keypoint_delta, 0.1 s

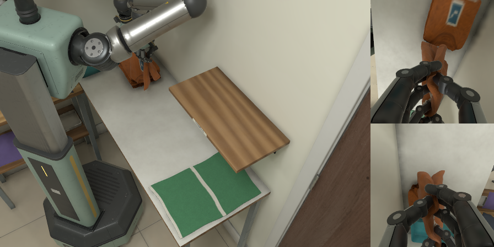R -166 1098 1258, 2 100 6, -76 6 -65, 2, tips 0 -6 144, 23 -3 144, 0 14 148, -23 3 146. L -232 1099 1331, 9 100 -3, 74 -5 67, 4, tips 0 9 144, 23 6 143, 0 -13 147, -23 -3 146. Base. Camera 2130, 1 78 62, 100 -1 0

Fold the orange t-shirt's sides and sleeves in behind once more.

R504500503498500500507500503t500511494i500500500m500489497r500496498 L496501496499499501509499504t500491496i500500500m500507497r500505498 B500500500
